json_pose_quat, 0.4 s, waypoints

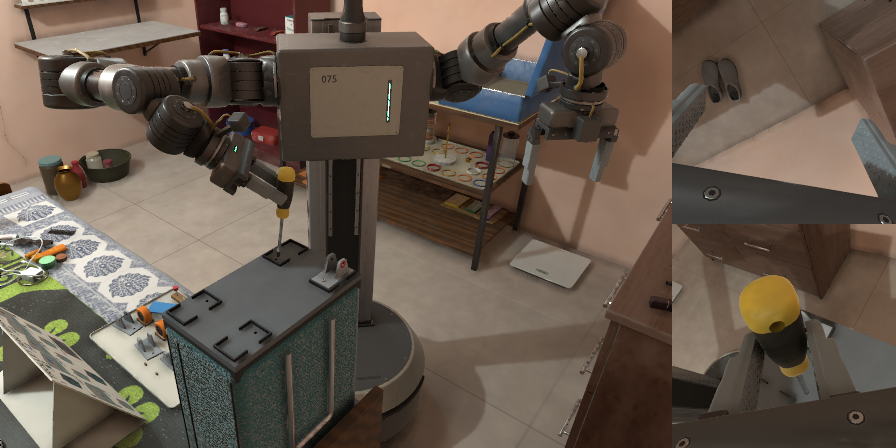R 480 -186 1080, 1 79 -61, 99 -11 -12, 33. L 563 289 1129, 0 0 -100, 0 100 0, 110. Base. Camera 1321 -181 1518, -85 10 -52, 11 99 1
{"right": {"position": [0.480, -0.186, 1.080], "rotation": [0.333, -0.686, -0.579, -0.288], "gripper": 0.033}, "left": {"position": [0.563, 0.289, 1.129], "rotation": [0.000, 0.000, -1.000, 0.000], "gripper": 0.110}, "base": [0.000, 0.000, 0.000]}

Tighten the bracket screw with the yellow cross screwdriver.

{"right": {"position": [0.508, -0.126, 1.065], "rotation": [0.335, -0.643, -0.583, -0.366], "gripper": 0.001}}
